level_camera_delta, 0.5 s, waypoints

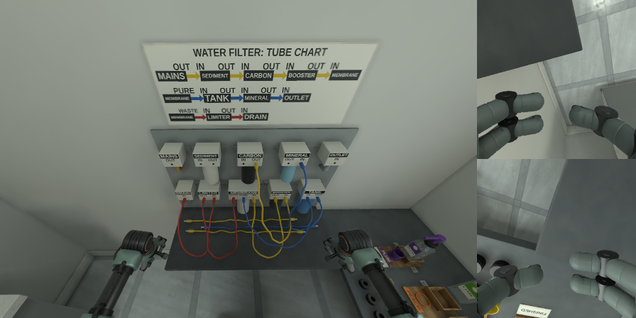R 422 779 241, 18 98 10, -40 -2 92, 23, tips 0 -21 129, 12 20 130, -12 19 130. L -372 787 255, -15 98 15, -34 9 -94, 22, tips 0 20 130, 12 -19 131, -12 -19 131. Base. Head 0 41. Camera 861, 0 66 75, 100 0 0

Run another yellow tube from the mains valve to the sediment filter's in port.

R497498499500500500501t500500500i500500500m500500500 L497501499500500500499t500500500i500499500m500500500 B509465500 E500501
